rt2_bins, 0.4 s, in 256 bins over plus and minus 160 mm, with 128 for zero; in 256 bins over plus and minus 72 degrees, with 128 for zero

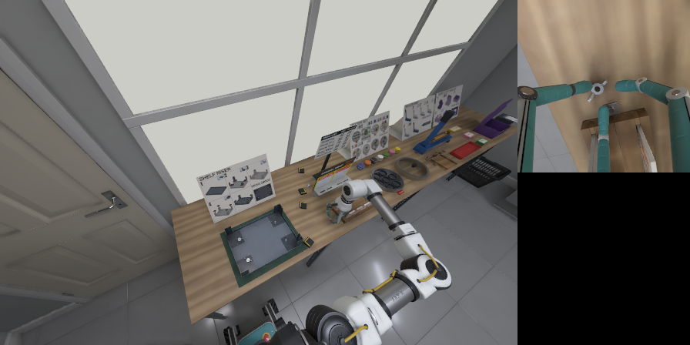R 387 -642 25, 0 0 -100, 72 -69 0, 36, tips 0 -25 200, 21 12 199, -21 12 200. Base. Camera 162 -47 965, 59 -29 -75, -44 -90 -1

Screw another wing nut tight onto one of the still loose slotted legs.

0 123 133 131 128 128 128 202 128 128 128 128 128 128 128 128 128 128 128 128
